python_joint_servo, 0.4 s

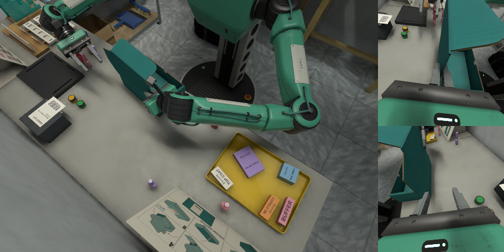R joints 65 49 -54 87 -58 73 -59, 652 -196 135, 1 85 -53, 100 -2 -1, 55. L joints 73 44 -69 97 123 -60 -53, 599 70 134, -8 -85 -53, -100 9 1, 6. Torso joints 463. Base. Camera 832 481 752, -33 -31 -89, -67 74 -1
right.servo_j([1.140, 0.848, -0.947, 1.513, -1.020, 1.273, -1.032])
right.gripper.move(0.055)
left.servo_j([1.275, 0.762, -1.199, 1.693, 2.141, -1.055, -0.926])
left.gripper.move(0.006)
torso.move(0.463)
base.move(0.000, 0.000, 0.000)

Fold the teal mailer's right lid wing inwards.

right.servo_j([1.112, 0.875, -0.954, 1.673, -1.059, 1.181, -0.930])
left.servo_j([1.275, 0.763, -1.200, 1.693, 2.140, -1.055, -0.925])
left.gripper.move(0.000)
